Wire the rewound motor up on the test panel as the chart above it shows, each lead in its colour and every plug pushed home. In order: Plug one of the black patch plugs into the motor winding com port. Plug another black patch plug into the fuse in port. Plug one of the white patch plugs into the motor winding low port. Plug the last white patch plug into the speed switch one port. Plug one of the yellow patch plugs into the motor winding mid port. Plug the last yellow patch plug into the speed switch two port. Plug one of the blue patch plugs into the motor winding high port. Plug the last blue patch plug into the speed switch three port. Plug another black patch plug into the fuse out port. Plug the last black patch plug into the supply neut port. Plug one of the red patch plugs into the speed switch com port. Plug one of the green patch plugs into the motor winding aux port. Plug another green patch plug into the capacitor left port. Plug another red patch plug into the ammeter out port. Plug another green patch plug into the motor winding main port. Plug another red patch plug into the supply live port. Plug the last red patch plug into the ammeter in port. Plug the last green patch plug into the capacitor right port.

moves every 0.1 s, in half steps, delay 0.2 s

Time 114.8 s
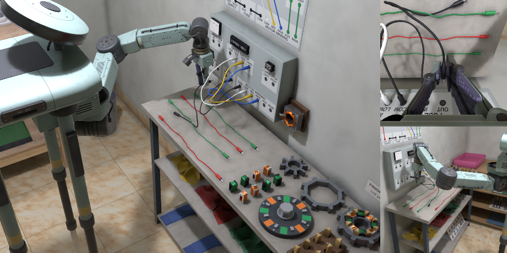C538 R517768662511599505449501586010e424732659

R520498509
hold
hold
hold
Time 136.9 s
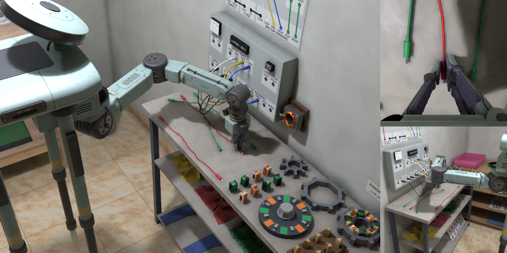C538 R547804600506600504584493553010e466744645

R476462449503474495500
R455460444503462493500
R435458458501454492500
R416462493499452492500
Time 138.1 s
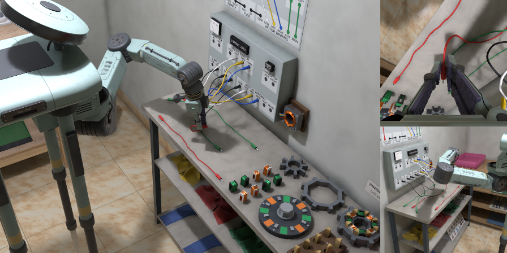C538 R508778604517598511522486596010e433729656

R454432592493462495500e406492496
R475432599493462495500e428488493
R498434602493464495500e458482490
R522436604492464499500
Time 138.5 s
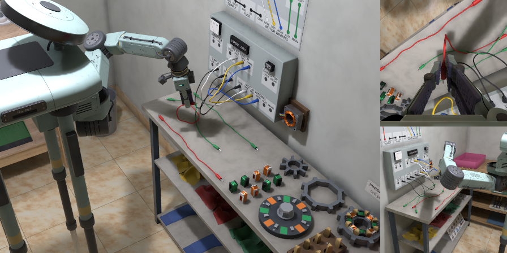C538 R496763624519598510492491599010e407727657

R544440600492466499500
R563446591494468501500
R576446583496468501500e573462489
R586448574494470503500e590456482
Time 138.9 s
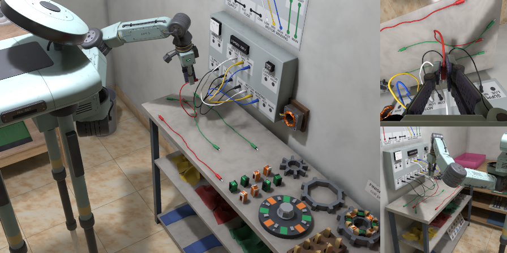C538 R502752642517598508471497596010e407724656

R589450563497472505500
R581458550497478505500
R566470536498484502500
R549482527
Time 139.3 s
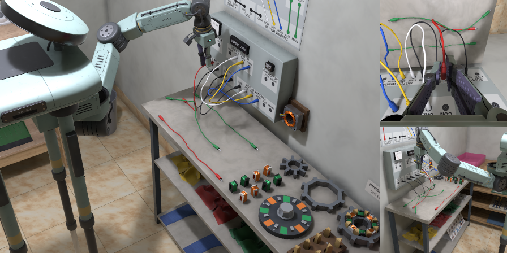C538 R519741657512599507452500588010e425716653

R533492519502496500500
R518500509
R507500503
R500500500500500500500
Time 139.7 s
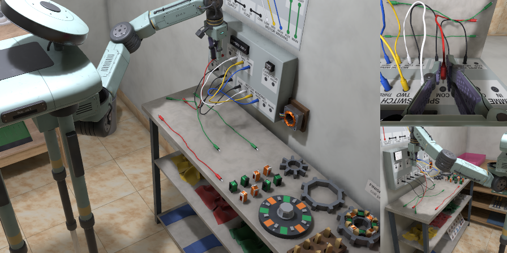C538 R527738662511599507447500585010e438714650

hold
R502502500
R511502504500498500500
R520502509498496502500e521494491
R520502511
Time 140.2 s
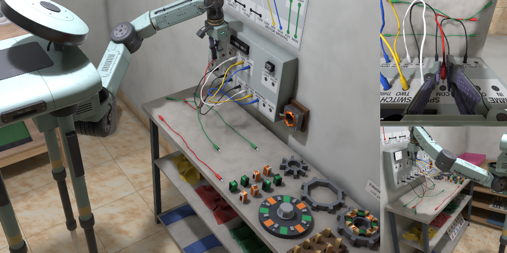C538 R528738662511599507446500584010e440714649

R518500509502498498500
R513496508507500491500
R511492506511500482500
R511494506514500475500
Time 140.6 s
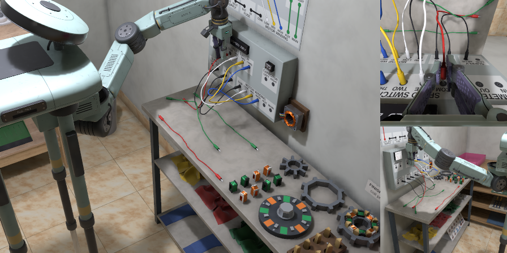C538 R532738664511599507445500583010e443713648

R511498506516500473500
R516498510513500478500
R518500511
R516500510503500493500
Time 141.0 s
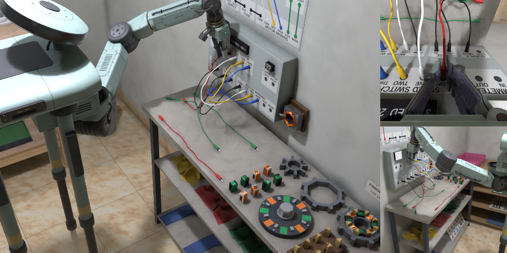C538 R533738665525595516445500583011e436714651

hold
R507500503
R500500500e486494500
R500500498
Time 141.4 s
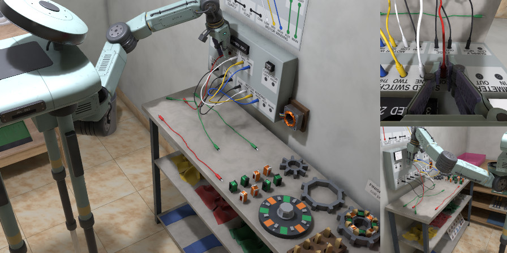C538 R534738665527595518445500583010e435715651

hold
R500500500
hold
R500500500500500500510
R500500500500500500508
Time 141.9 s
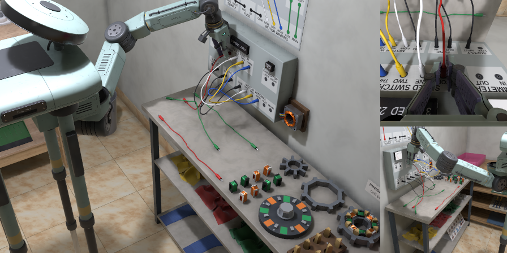C538 R534738665529594518445501583010e433715651

hold
hold
R498496500500500500505
R493484497
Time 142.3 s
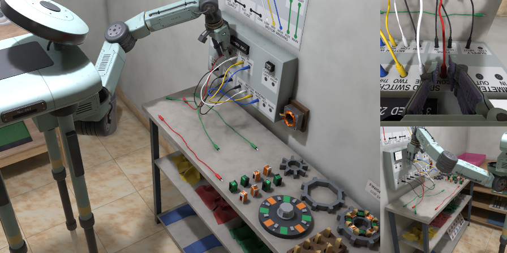C538 R534738665529594518445501583019e433715651

R487470496498498498500
R469466507493488495500
R451472522489474492516
R435490538482460489500e437504510
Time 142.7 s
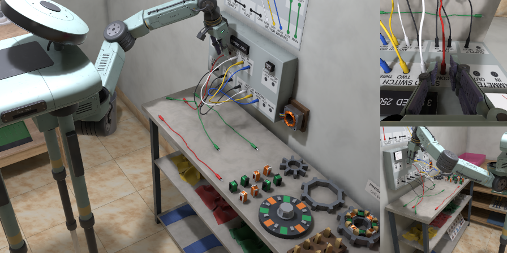C538 R531733665530594518442503582024e431713651

R430510547478454489500e429514513
R429542554476450492500e428530517
R433566553479450493500e434538518
R437586548479452497500e436546516
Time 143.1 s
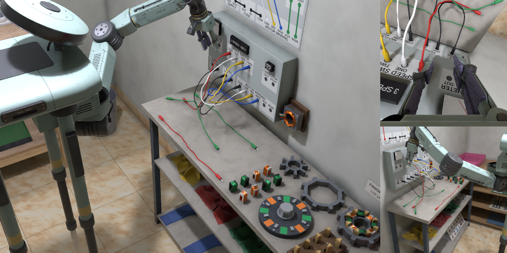C538 R517734674532594514421518558040e417716654

R438592542480450499500e437544512
R439598536480452501500e443544509
R444600531482452501500e448544506
R449610520482452503500e452550505
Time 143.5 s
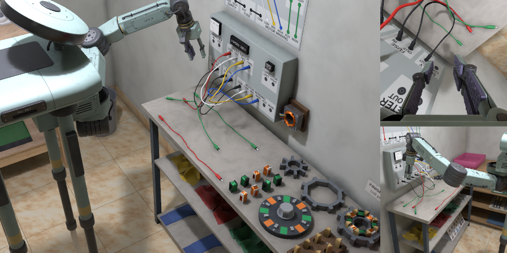C538 R506750682530595512408525529040e407723656

R456614505482454503500e460548504
R467616485485456504500e468544503
R475614471486460504500e476538502
R485600468491466505500
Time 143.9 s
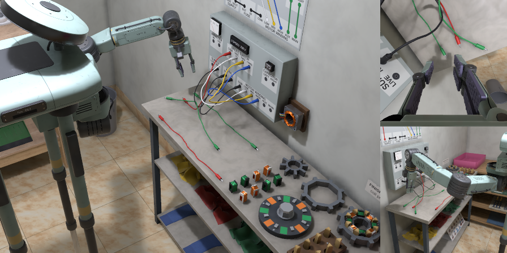C538 R495776685524597508404525490040e395735657

R490582473492472503500
R495556483494482503500
R496534490496490501500
R499516494
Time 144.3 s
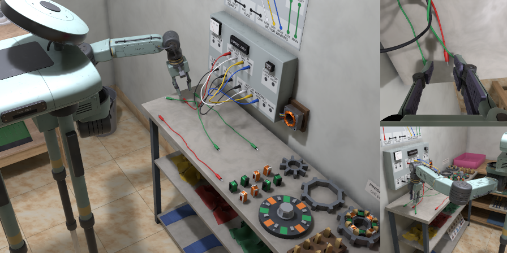C538 R493793679520598507407521469040e392742657

R500506498500498500500
hold
hold
R500498502497500507500
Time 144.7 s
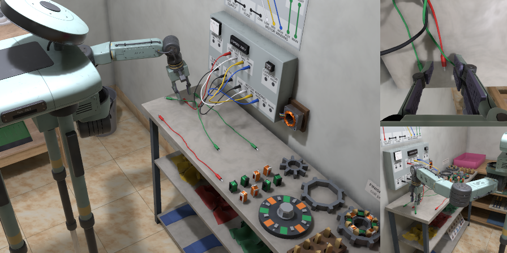C538 R493795679520598507408521467040e392743658

R503496506494498511500
R511496506491496520500e552474508
R515498506490494526500
R520498501489492534500
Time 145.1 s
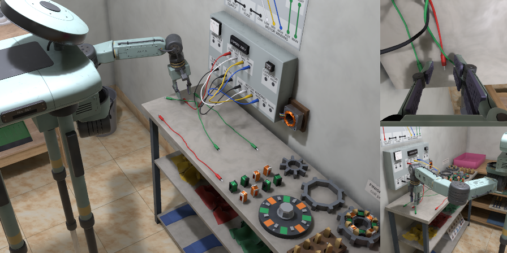C538 R493795679515599504407515466040e395742658

R524500496490490538500
R521498491495490535500
R517498489500490528500
R507500491501492520500
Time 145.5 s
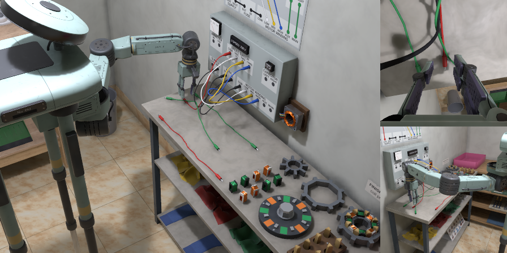C538 R498795679488599496409488459040e417736660

R503504493502494512500
R500504498501498506500
hold
hold
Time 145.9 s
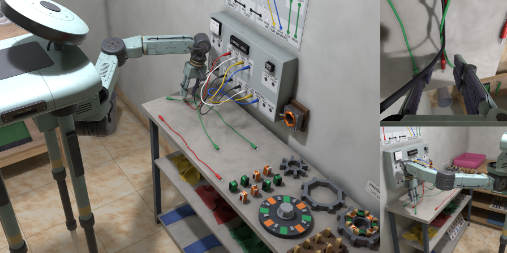C538 R499795678478598497413479455040e424735659

hold
hold
hold
R494496501500506498500
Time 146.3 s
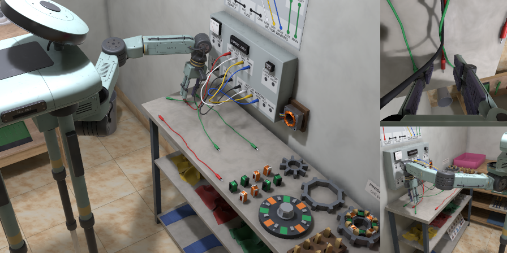C538 R499795678478597497413479456040e424735659

R485490504497514494500
R471482507496524490500
R460476506494532487500e437490500
R450474504493542483500e423490498
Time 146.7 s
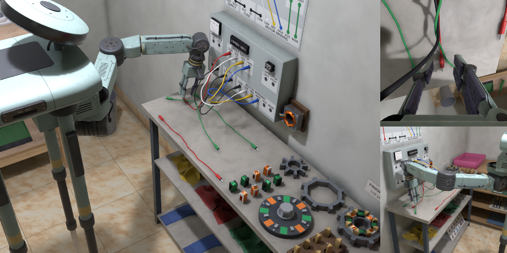C538 R496793678481598497409481464040e419735659

R441474499493548481500
R438478490495554481500
R438486477497554482500
R442494465500556484500
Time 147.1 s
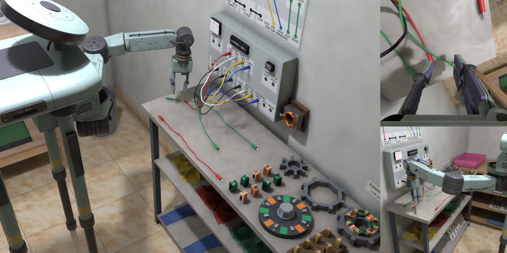C538 R486789678491600497401491491040e406734659

R448500455500556486500e418520480
R457504448500556490500e430518481
R467506442503556491500e445520482
R482508436505556491500e459522486
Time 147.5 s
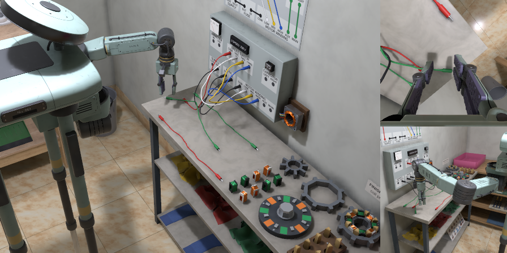C538 R474788669503600499406503535040e384739654

R496508434505556493500e474518492
R509506430505558495500
R519506426507556495500
R527506425508556497500
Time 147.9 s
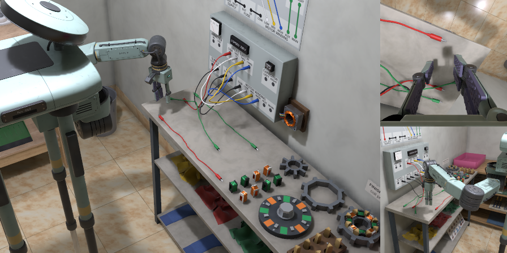C538 R472789656508600501428505569040e378742652

R529504429508556499500e530502513
R535506428510558498500e541500516
R537508427510556498500e547498517
R537508427510556498500e551498516
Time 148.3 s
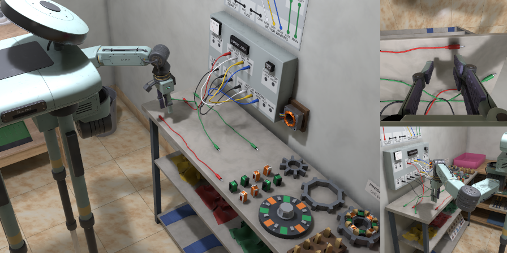C538 R478790641511599504461501592040e384743655

R539506427510556498500e557496517
R540506429510556498500e563498516
R544506430510556500500e573496517
R546506434512556500500e583492511
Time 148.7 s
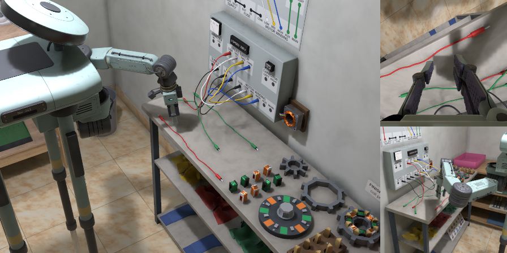C538 R486791626514599507499493600040e396743658

R549504438512554500500e586486507
R552502441512554500500
R556502445510556500500
R565502451510558502500
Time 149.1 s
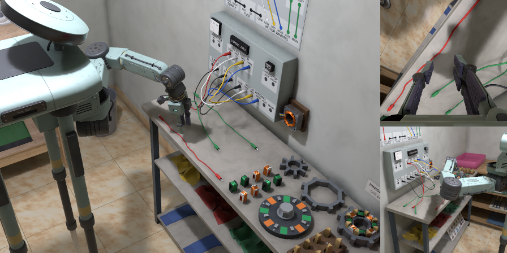C538 R496792613516598510538485591040e413740660

R569504461510556502500
R573504472510552502500e579492488
R572506479509552503500e571494485
R563508488507544503500
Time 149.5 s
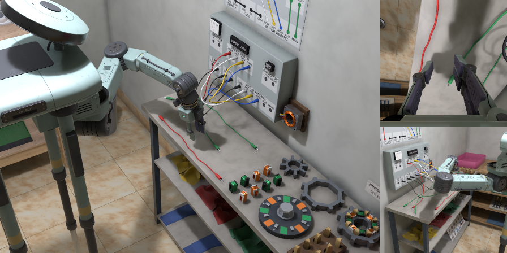C538 R510793605518598510571480568040e432739659

R554508494506536501500
R538508498504524501500
R526508498502516500500
R514506500500508500500
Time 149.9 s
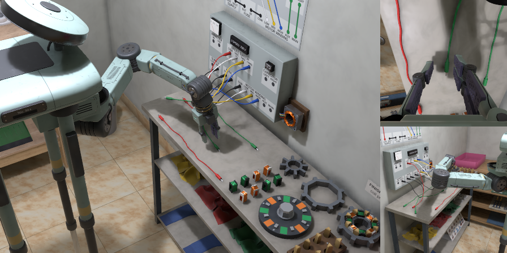C538 R521795603518598510585479548040e440739657

hold
hold
hold
hold
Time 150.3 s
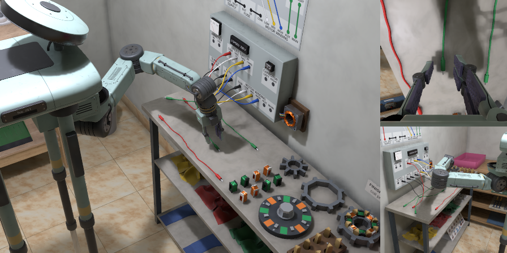C538 R523796603518598509588480543040e443740656

R502514500502498500479
R504528499502496500500
R506534499
R506530501
R505524503
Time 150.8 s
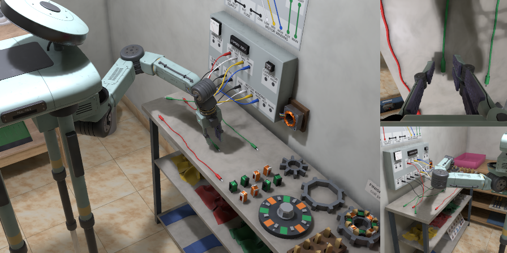C538 R524798603519598510587479544032e444741656

R502520502
hold
R500504500
R500504500500500500482
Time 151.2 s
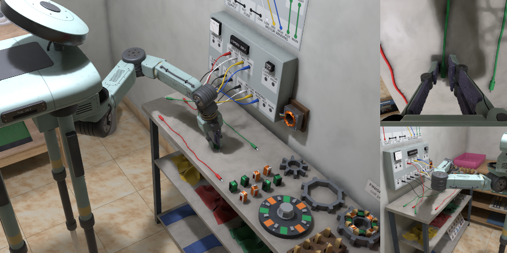C538 R525803603518598510587479544019e445744656

hold
hold
hold
hold
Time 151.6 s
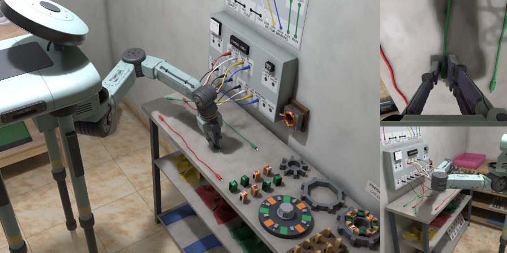C538 R525804603519598510587479544011e445745656

hold
hold
hold
R500492498e500492500
